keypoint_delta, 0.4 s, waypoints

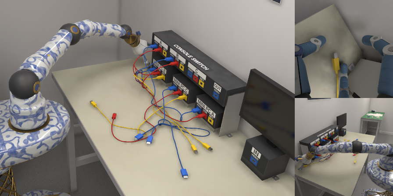R 76 870 1796, 57 72 40, 75 -26 -60, 80, tips 0 -48 147, 42 24 147, -42 24 147. Base. Camera 909, 4 53 84, 100 -7 0

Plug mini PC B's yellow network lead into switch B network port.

R480504500496501504503499498t500500500i500500500m500500500 B500500500
